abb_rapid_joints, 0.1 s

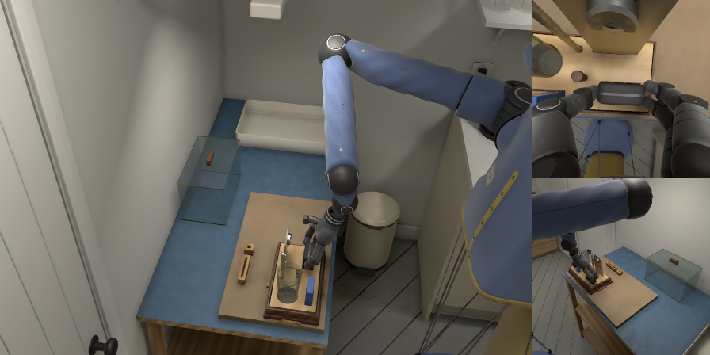R joints 97 22 -120 126 -69 -29 -79, 616 -54 108, 33 -2 -94, 2 -100 2, 70, tips 0 -47 176, 15 46 178, -15 46 178. Torso joints 808. Base. Camera 577 1145 1463, 12 -75 -66, -99 -17 2
MoveAbsJ [97.1,21.9,-119.5,126.3,-69.2,-28.9,-79.1], vmax, fine, tool0;
g_MoveTo 70.4;
Set_thumb [0.0,-46.8,176.0];
Set_index [15.2,46.1,177.7];
Set_middle [-15.2,46.1,178.1];
Set_torso [807.8];
Set_base [0.0,0.0,0.0];

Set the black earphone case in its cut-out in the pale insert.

MoveAbsJ [96.6,21.8,-119.7,126.0,-69.0,-29.4,-79.3], vmax, fine, tool0;
g_MoveTo 55.4;
Set_thumb [0.0,-30.3,173.1];
Set_index [15.2,33.2,175.9];
Set_middle [-15.2,33.1,176.2];
